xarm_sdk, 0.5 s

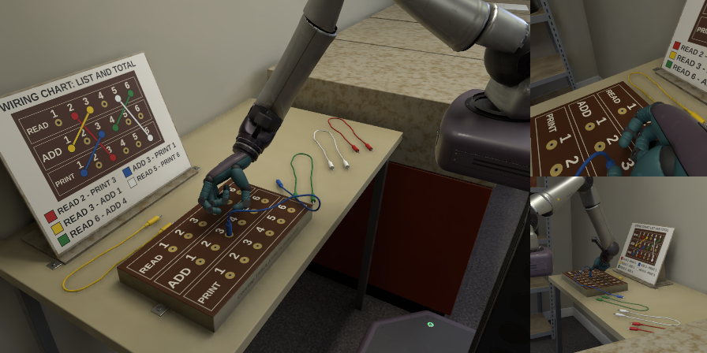R 485 361 83, -46 48 -75, 72 69 0, 12, tips 18 28 107, 18 66 108, 7 43 71, -10 41 62, -22 39 55. Base. Camera 52 927 612, 44 -73 -52, -85 -52 0
arm.set_servo_cartesian([485.3, 360.9, 82.9, -179.7, -41.7, 133.7])
arm.set_gripper_position(103)
arm.move_thumb(18.0, 28.2, 106.6)
arm.move_index(17.6, 66.5, 108.2)
arm.move_middle(6.7, 43.3, 71.3)
arm.move_ring(-10.1, 40.7, 62.2)
arm.move_little(-22.0, 39.4, 55.3)
base.move(0.0, 0.0, 0.0)

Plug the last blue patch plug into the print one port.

arm.set_servo_cartesian([489.3, 286.9, 160.7, -179.7, -25.0, 128.2])
arm.set_gripper_position(102)
arm.move_thumb(17.0, 28.3, 106.4)
arm.move_index(17.7, 66.3, 108.3)
arm.move_middle(6.7, 43.3, 74.0)
arm.move_ring(-10.1, 40.3, 65.5)
arm.move_little(-20.9, 38.7, 58.6)
